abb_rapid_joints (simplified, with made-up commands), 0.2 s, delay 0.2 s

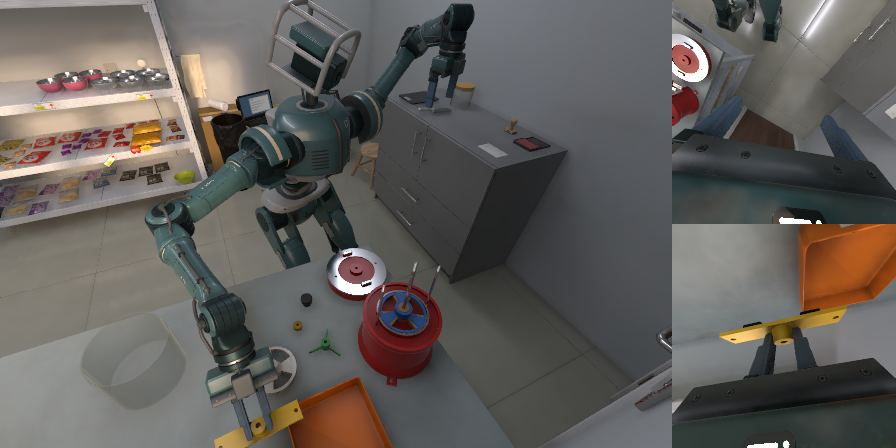R joints 72 80 -71 76 73 -50 22, 551 -618 144, 63 -23 -74, 35 94 1, 25. L joints -8 134 47 98 -38 109 -140, 317 270 441, 0 0 -100, 0 100 0, 110. Torso joints 340. Base. Camera 763 -653 775, -52 54 -66, 72 70 1
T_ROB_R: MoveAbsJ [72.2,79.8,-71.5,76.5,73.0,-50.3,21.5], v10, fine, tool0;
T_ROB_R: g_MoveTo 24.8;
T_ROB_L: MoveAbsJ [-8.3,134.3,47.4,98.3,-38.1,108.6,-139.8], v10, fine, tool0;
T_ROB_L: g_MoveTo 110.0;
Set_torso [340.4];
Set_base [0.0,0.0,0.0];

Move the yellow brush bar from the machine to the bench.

T_ROB_R: MoveAbsJ [66.6,76.2,-76.5,58.4,89.0,-37.1,2.6], v400, fine, tool0;
T_ROB_R: g_MoveTo 0.2;
T_ROB_L: MoveAbsJ [-8.3,134.2,47.3,98.5,-38.2,108.5,-139.7], v10, fine, tool0;
Set_torso [341.5];
